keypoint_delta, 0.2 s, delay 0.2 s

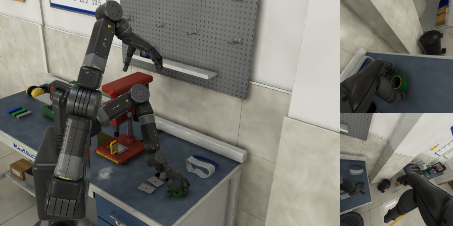R -91 446 1240, 0 100 0, 99 0 12, 96, tips 15 -12 123, 21 106 124, 4 106 125, -13 107 122, -28 104 102. L 55 1134 1410, 0 100 0, -98 0 -19, 56, tips 15 -12 124, 21 -82 125, 4 -83 125, -12 -77 122, -27 -80 109. Camera 1152, 1 45 89, 100 -2 0

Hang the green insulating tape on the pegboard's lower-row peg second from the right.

R500500500501500500501500500 L499473512516500504485499499t501483498i500511499m500509499r500503500l500503500
